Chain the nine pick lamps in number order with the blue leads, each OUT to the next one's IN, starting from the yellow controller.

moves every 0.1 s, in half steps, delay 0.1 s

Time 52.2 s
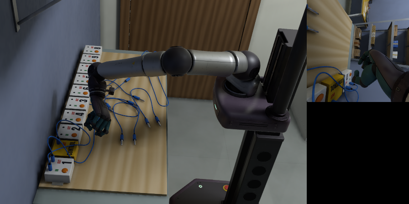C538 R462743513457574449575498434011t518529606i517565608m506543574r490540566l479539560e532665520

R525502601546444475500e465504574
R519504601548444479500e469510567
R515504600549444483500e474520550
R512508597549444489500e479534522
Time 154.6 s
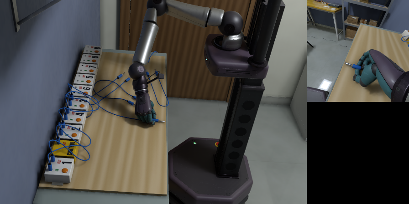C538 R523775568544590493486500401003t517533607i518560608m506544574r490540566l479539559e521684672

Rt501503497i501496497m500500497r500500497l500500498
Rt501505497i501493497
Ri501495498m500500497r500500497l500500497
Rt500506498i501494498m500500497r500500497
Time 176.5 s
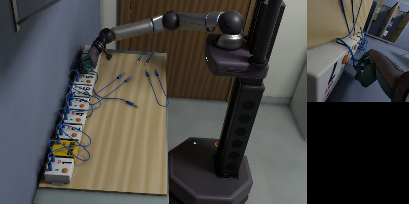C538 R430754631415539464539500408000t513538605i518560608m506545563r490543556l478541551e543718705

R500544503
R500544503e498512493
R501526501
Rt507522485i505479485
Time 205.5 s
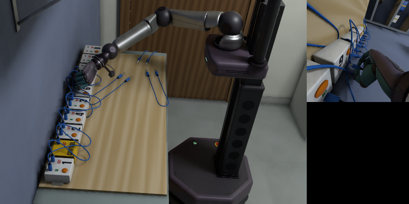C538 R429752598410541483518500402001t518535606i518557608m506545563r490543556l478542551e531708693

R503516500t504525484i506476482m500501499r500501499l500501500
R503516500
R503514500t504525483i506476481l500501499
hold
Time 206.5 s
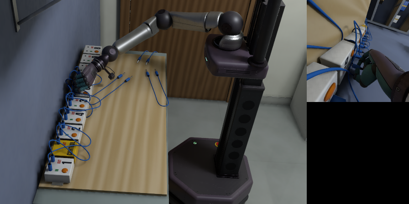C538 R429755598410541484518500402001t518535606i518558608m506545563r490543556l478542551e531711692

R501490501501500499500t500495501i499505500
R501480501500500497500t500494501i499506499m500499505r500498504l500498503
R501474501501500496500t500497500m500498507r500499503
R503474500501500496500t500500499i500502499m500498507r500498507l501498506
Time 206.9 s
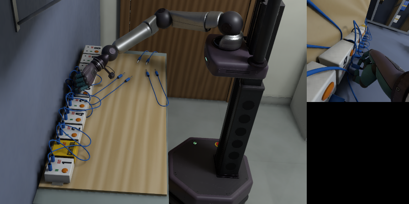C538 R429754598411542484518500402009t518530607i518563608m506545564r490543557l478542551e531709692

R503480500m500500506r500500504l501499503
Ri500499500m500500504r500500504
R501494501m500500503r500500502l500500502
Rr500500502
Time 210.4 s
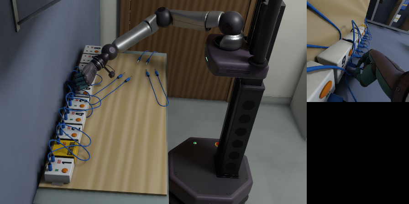C538 R429754598411543484518500402000t517539605i519555609m507545563r490543556l478542551e530708692

R501498499t501503498i501497494m500499506r500499503l501498505
Rt500491501i499509498m500499510r500498508l501498507
Rt500489503i499511499r500499505l501499506
R506496500t500487504i499511501
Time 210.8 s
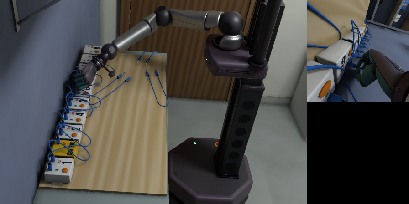C538 R429754598411544484518500402000t518539605i519556608m507544567r490542558l478540554e530707692

R514490503t500495501i499505501m500500502r500500502l500500502
R527484507499498499500i500501500
R553472514501492493500i500499500r500500502
R576460525504482484500t500501499r500500502
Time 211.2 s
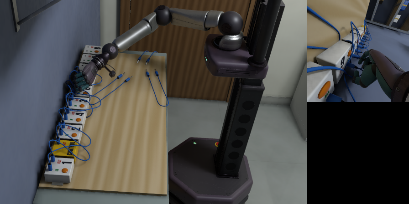C538 R430753598412544484518500402012t518528607i517566608m507544574r490541564l479539559e531705693

R590452533508468474500e532448559
R593452539511456466500r500499501e531466549
R589456543515448461500
R584464545519444460500
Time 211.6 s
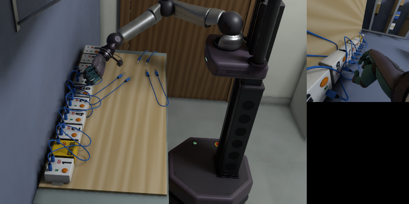C538 R443747602421555473532500405011t518529606i518566608m507544574r490541566l479539559e535697702

R583476552522442460500
R585484559526442461500
R588494565530442463500
R591500567533442465500
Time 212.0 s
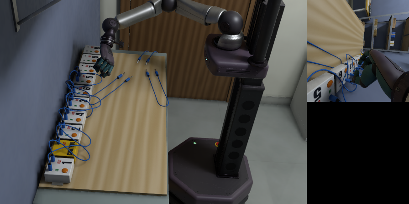C538 R458743610446574459561501420011t518529606i518565608m507544574r490540566l479539559e537692704

R593506570536442468500
R593510573538442470500
R595514574540444472500e491464480
R598516574542444476500e491470483
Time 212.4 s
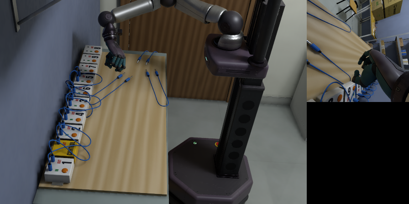C538 R474745622474589462583501445011t518529606i518565608m507544574r490540566l479539559e535684702

R601520574545442482500
R601520574545442485500
R602524576546442489500
R602524576548442491500
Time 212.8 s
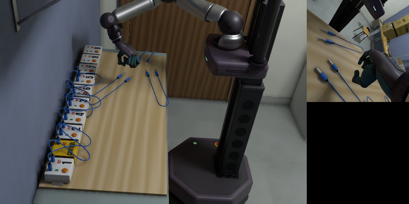C538 R491749635494598480597501474011t518529606i518565608m507544574r490540566l479539559e535678700

R602524576548444496500
R601522571545446499500e510458496
R585520559537454502500e510468498
R565514545528466502500e507478498
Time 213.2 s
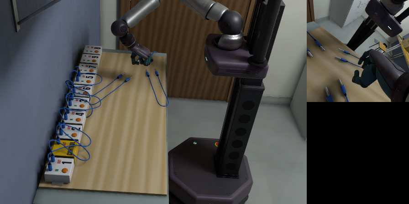C538 R508753648499600506600501506011t518529606i518565608m507544574r490540566l479539559e536670700

R537508528518480501500
R520504514
hold
hold
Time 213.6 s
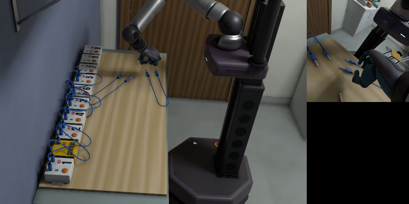C538 R516755654496598518598500522011t518529606i518565608m507544574r490540566l479539559e537667700

hold
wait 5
R500512503509500503500
R499526504517500505500
R496550507528500508500
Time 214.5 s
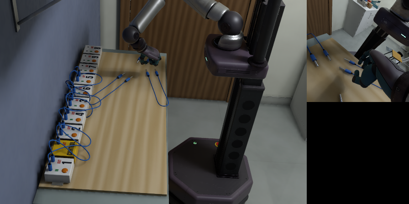C538 R516755654496598519598500522011t518529606i518565608m507544574r490540566l479539559e537667699

R493566510536500509500
R495576509534500508500e456546447
R496576507524500507500
R499560504513500504500
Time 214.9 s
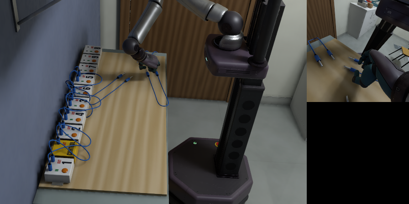C538 R515765657492593537598500522011t518529606i518565608m507544574r490540566l479539559e531671691

R500542503
R501522501
R500512500
R500508500
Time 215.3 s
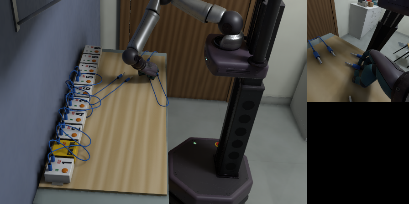C538 R515773657491590542598500522011t518529606i518565608m507544574r490540566l479539559e528677688

R500508500
hold
hold
hold
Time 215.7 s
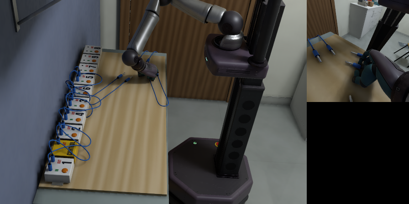C538 R514775657490590542598500522011t518529606i518565608m507544574r490540566l479539559e527678688

hold
hold
Rt500504500i501495500
hold
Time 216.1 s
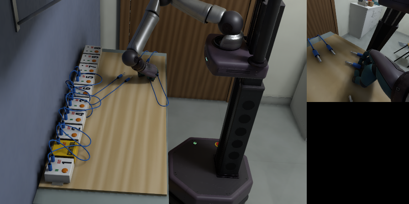C538 R514775657490590542598500522011t518529606i518565608m507544574r490540566l479539559e527678688

Rt500504500i500495500
Ri500495500
Rt500502500i500501500
Rt500498500i500499500
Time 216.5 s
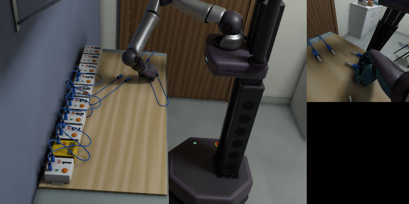C538 R514775657490590542598500522004t518533606i518560608m507544574r490540566l479539559e527678688

Rt500500499i500497499r500500499
Rt500503498i501494497m500500497r500500497l500500498
Rt500505497i501493496l501500497
Ri501495497m500500497r500500497
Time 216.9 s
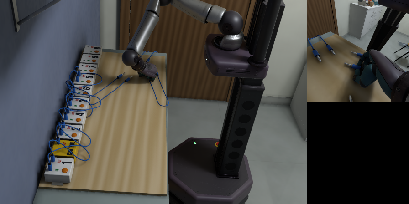C538 R514775657490590542598500522003t518533606i518558607m507544573r490540565l478539559e527678688

Rt501506498i501494498m500500497r500500497l501501498
Rm500500497r500500497l501501498
Rm500500497r500500497l500500498
Rt500506497i501493497m500500497r500500497l500500498
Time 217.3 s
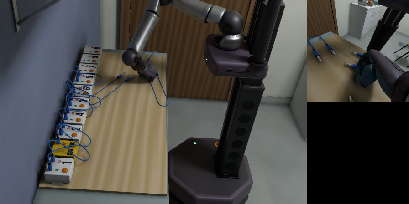C538 R514775657490590542598500522002t518534606i518557607m507544569r490540561l479540556e527678688

Rm500500497l500500498
hold
Rt501506497m500500497r500501498l500501498
hold
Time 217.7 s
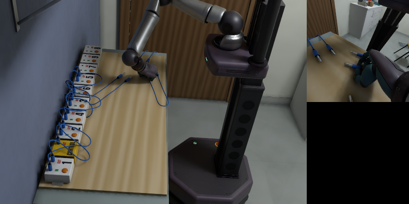C538 R514775657490590542598500522001t518534606i518557608m507544565r491540558l479540553e527678688

R503494500
R501482499m500501499r499501499l500501499
R491462495494506500500
R477440486487514499500e515476519
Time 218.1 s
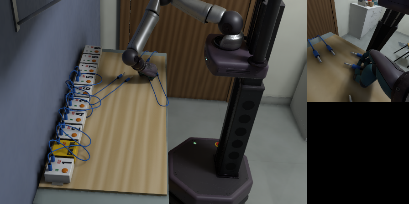C538 R514773657491590542598500522002t518534606i518557608m507544563r490541556l478542551e528677688

R457428475476524496500r500502499
R438426466466534495500
R426432459458542498500
R420440454452548501500
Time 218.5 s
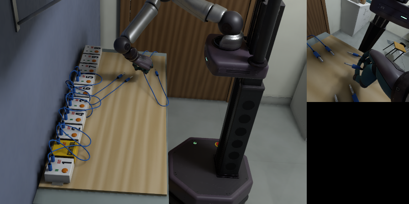C538 R507762652497596530600500507002t518534606i518557608m507545563r490543556l478542551e530674691

R418448452451550502500e510526527
R418452452449548507500
R420456454451548511500
R421458452452548515500
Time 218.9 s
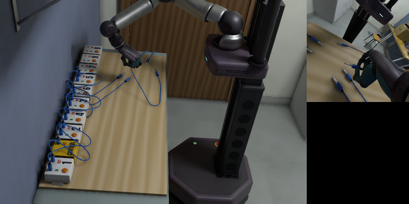C538 R493754643500600502598500479002t518534606i518557608m507545563r490543555l478542551e531677695

R423458451455550518500
R424460449455550521500
R424462449455550524500
R424462449457548528500e523532536
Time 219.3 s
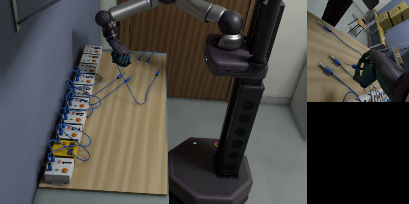C538 R479747633487597477588500452002t518534606i518557608m507545563r490543555l478542551e533680699

R424464449460548531500e522534535
R424466446463550533500e523532533
R421466447465550536500e522530529
R421468444467550537500e516534524
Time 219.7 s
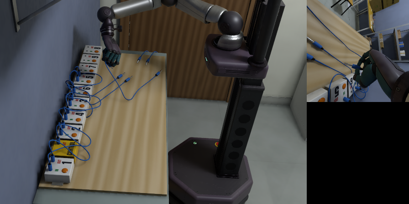C538 R465741624463585464570500429002t518534606i518557608m507545563r490543555l478542551e537685704

R418470447470550540500
R414472445473548543500
R408484448476548546500
R399494450480548547500
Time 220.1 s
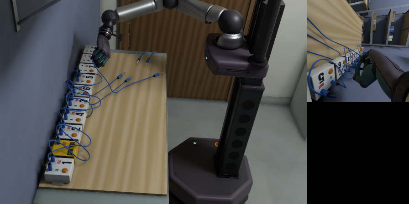C538 R449736616435568465547500412002t518534606i518557608m507545563r490543555l478542551e539690707

R403516457484544543500
R417538465488536536500
R442550477492524526500
R467546485
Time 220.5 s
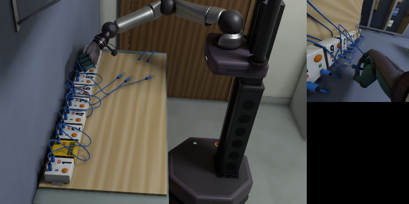C538 R434737610417550477527500404002t518534606i518557608m507545563r490543555l478542551e536696703

R489532492500506508500
hold
hold
hold
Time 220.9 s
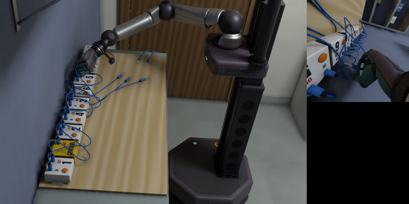C538 R429743609412544481521500402002t518534606i518557608m507545563r490543555l478542551e534702700

hold
hold
R503512503497500500500
R506526506496500502500
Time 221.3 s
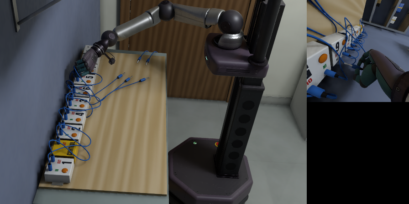C538 R429743608412544481521500402002t518534606i518557608m507545563r490543555l478542551e534702700

R507536510494500500500
R507536510494498500500
R507526507
R504514501
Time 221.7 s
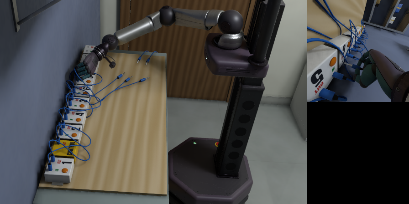C538 R430748609412543480521498402002t518534606i518557608m507545563r490543555l478542551e536710700

R501504487
R499500472
R498500462
R499498460
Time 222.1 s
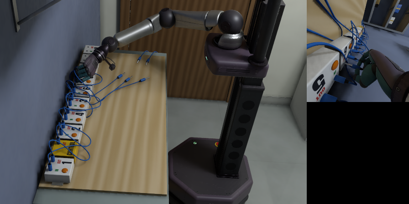C538 R430750607412543479522497402002t518534606i518557608m507545563r490543555l478542551e536712699

R501498470
R501496487
R502496507
R502496521
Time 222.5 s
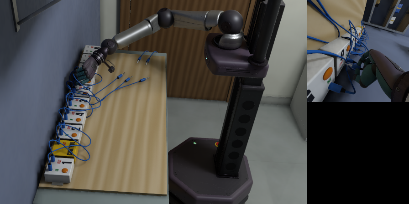C538 R429750603412543479522497402002t518534606i518557608m507545563r490543555l478542551e534711696

R502496530
R502496530
R500496523
hold
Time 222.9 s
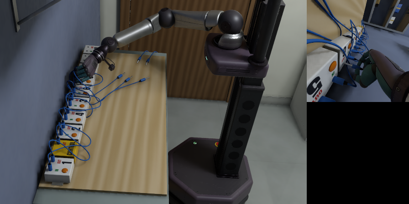C538 R429750607412543479522497402002t518534606i518557608m507545563r490543555l478542551e535712698

hold
hold
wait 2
R504498501499502504500
R503498503497502506500
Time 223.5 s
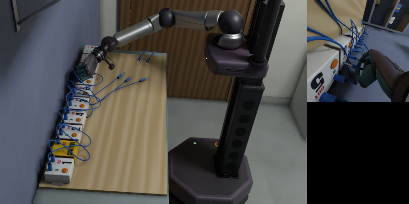C538 R429750608412543479522497402002t518534606i518557608m507545563r490543555l478542551e536712699

R503500503
R501502501
R503508500
R503510500
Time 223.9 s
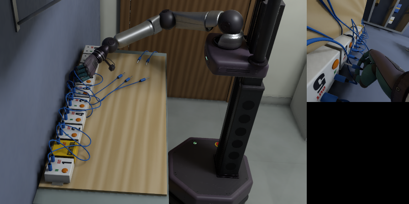C538 R429750608411541479521496402002t518534606i518557608m507545563r490543555l478542551e537714699

R503508500
hold
hold
hold
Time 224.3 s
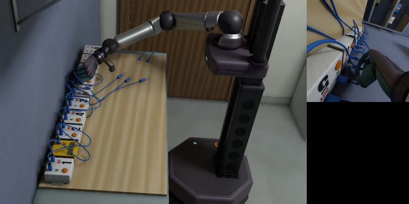C538 R429752608411541479521496402002t518534606i518557608m507545563r490543555l478542551e537715699

R501502501t501510496i502490495m500500501r500500501l500500501
R501504501t502518490i504483489m500500502r500499502
R503508500t503526483i506476482
R503512500t503526482m499500500r499500500
R503516500i506476481m500500499
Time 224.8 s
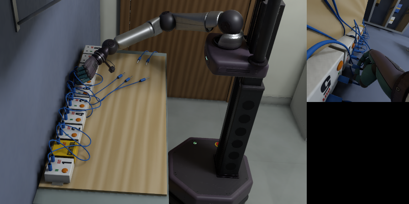C538 R429753608411541479521496402001t518534606i518557608m507545564r490542557l478542552e537716698

R503518500t504525483i506477482r500501499l500500499
Rt503521487i505480485m500501498r500501498
R501512499t503522485i505478483m500501499r500501499
Rt504525483i506476481
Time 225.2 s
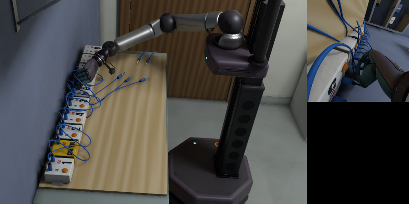C538 R429755608411541479521496402001t517535606i518557608m506545562r490543556l478542551e538718698

Rt504526482i506475480
Rl501500500
R503502500
hold
R503500500t502514492i503486491
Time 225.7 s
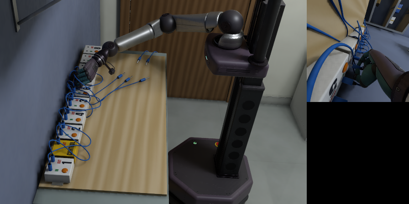C538 R429755608411541479521496402001t517535606i518557608m507546562r490544556l478542551e538719698

R503498500t500500499i500499500l499500500
Rt500498500i500502500
Rt500496500i499504500
R500492500t500494500i499507499m500499503r500499502l501499502
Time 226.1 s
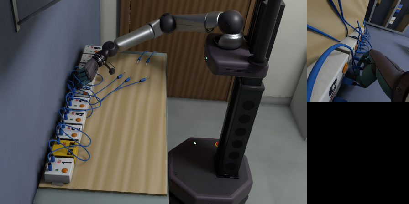C538 R429755608411541479521496402003t517534607i518558609m507546562r490544556l477542551e538719698

R500484500503500500500t500494500i499507499m500498507r500498505l501499503
R501476501506500497500i499504499m500498507r500499504l501499504
R502474504508500497500i500501500m500499507r500498506l501498506
R502476504t500499500i500499500m500500505r500500504
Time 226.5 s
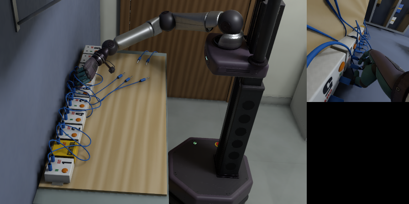C538 R429753608412542480521498402012t518528606i517565608m507543569r490542560l478541554e537716698

Rt500501500r500500502l500500502
Ri500499500m500500502r500500502l501500502
hold
Rt499501500
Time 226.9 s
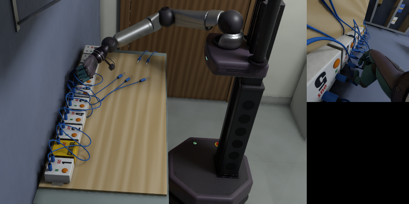C538 R429751609412543481521500402010t518529606i518565608m507543573r490541564l478540558e536710699

Rr500499501
Rt500504500i501495500r500499501
Rt500504500
Rt500504500i501495500
Ri500495500
Rt500502500i500495500
